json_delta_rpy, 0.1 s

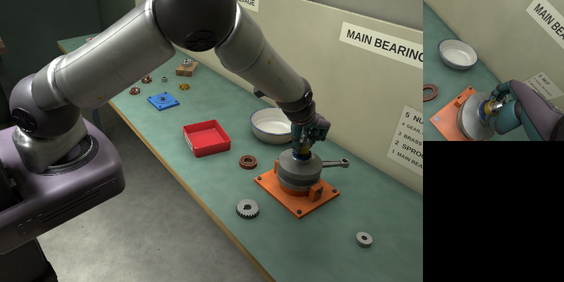R 587 -203 150, 1 -1 -100, 99 10 1, 27, tips 15 27 124, 24 68 124, 6 70 124, -10 42 56, -22 42 51. Base. Camera -71 -602 692, 53 62 -58, 75 -66 -1

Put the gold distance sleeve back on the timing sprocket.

{"arm": {"position": {"x": 0.4, "y": -0.1, "z": 2.7}, "grip": 0.14, "thumb": {"thumb_x": -2.0, "thumb_y": -17.0, "thumb_z": 5.0}, "index": {"index_x": 1.0, "index_y": 8.0, "index_z": 3.0}, "middle": {"middle_x": 0.0, "middle_y": 7.0, "middle_z": 2.0}}}
